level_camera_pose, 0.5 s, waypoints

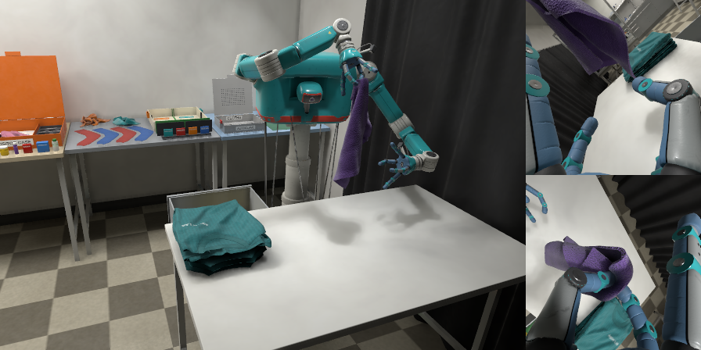R 345 221 1397, 28 79 -55, -82 -11 -57, 3, tips 0 -7 119, 83 0 119, 0 10 120, -75 0 122. L 513 555 1444, -93 0 -36, -36 0 93, 56, tips 0 35 123, 94 0 111, 0 -35 123, -93 0 112. Base. Camera 1615, 1 39 92, 100 -3 0
R586555599528579445418489443003t500500500i500500500m500500500r500500500 L628639611407500464464500593056t500500500i500500500m500500500r500500500 B500500500

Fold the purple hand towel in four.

R586555599528579445418489443000t500515489i501500499m500474480 L628639611407500464464500593057i503500497r497500497
